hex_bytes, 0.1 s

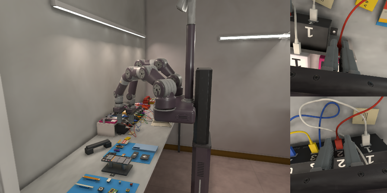R -123 527 1523, 0 100 1, -29 1 -96, 24. L -209 487 1420, 0 100 0, -29 1 -96, 10. Base. Camera 1408, 0 20 98, 100 1 0

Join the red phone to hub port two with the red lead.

8598246DE800800800BDB800800800800800800FF0800800800
